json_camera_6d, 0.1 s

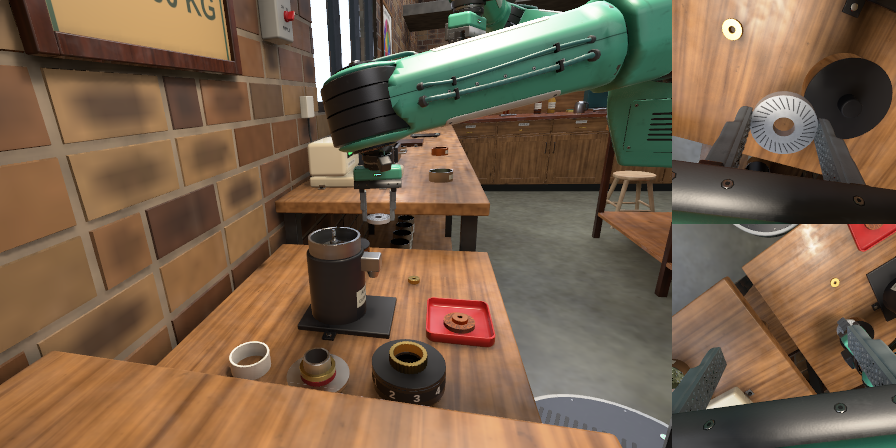R 292 -333 822, 7 95 31, -61 29 -74, 110. L 105 -21 899, 6 94 32, -99 2 12, 56. Camera 429, -6 -95 -32
{"right": {"position": [0.292, -0.333, 0.822], "rotation": [0.791, 0.143, -0.595, -0.608, 0.287, -0.740], "gripper": 0.110}, "left": {"position": [0.105, -0.021, 0.899], "rotation": [-0.106, 0.329, -0.938, -0.992, 0.023, 0.121], "gripper": 0.056}}

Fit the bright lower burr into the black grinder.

{"right": {"position": [0.292, -0.333, 0.822], "rotation": [0.791, 0.144, -0.594, -0.608, 0.287, -0.740], "gripper": 0.110}, "left": {"position": [0.079, -0.036, 0.852], "rotation": [-0.106, 0.323, -0.940, -0.993, 0.022, 0.119], "gripper": 0.046}}
